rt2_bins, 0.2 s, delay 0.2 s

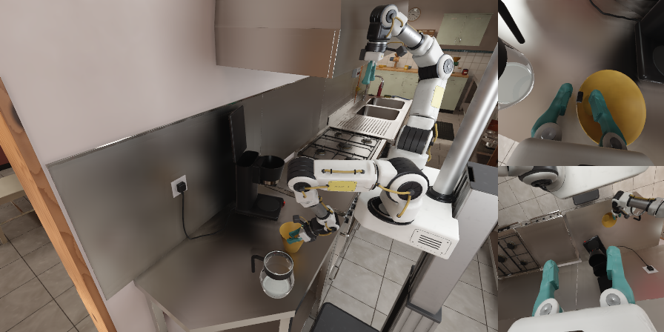R 259 -106 743, 0 0 -100, 0 100 0, 72. L 365 165 120, 69 17 -71, 24 -97 0, 26. Camera 79 906 900, 50 -72 -49, -82 -57 1

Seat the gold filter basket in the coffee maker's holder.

0 128 128 128 128 128 128 0 128 128 128 128 128 128 255
